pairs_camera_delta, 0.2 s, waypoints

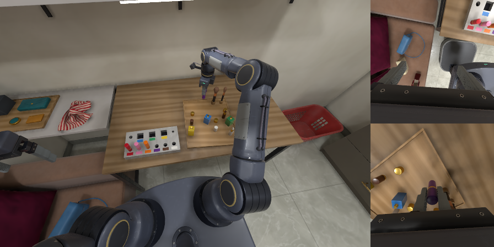R 116 -193 829, 0 56 83, 39 -76 52, 20. L -444 110 386, 0 57 82, 97 -20 14, 110. Camera 704, 0 -56 -83

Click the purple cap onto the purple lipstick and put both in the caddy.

R: position x=-40 y=+22 z=-39 rotation rx=-0.6 ry=-0.9 rz=-1.3 grip=-20 | L: position x=+0 y=+0 z=+1
